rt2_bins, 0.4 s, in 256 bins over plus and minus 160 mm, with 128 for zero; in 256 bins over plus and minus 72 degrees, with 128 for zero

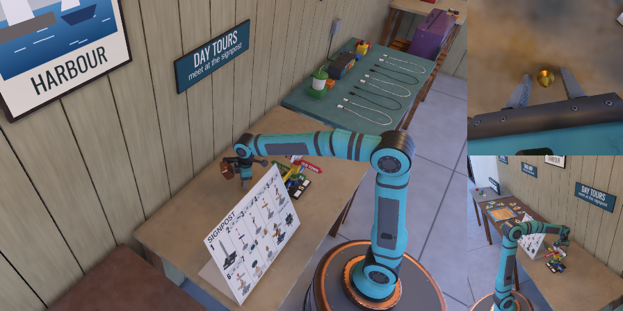R 710 118 16, 0 0 -100, -72 69 0, 52. Base. Camera 117 986 1203, 43 -57 -70, -79 -62 2

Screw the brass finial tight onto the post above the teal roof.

0 128 128 127 128 128 128 227 128 128 128
